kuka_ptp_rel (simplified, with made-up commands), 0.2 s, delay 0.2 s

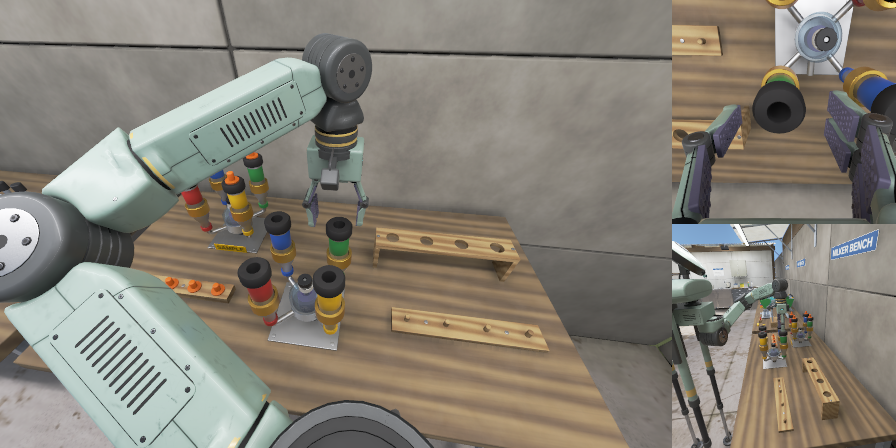R joints -70 109 63 112 62 106 129, 612 63 275, 1 0 -100, -1 100 0, 76. Torso joints 615. Base. Head 8 42. Camera 239 12 591, 74 10 -67, 14 -99 0

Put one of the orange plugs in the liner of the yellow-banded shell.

PTP_REL {A1 -7.91, A2 0.64, A3 -1.22, A4 1.92, A5 -1.47, A6 -0.64, A7 2.04}
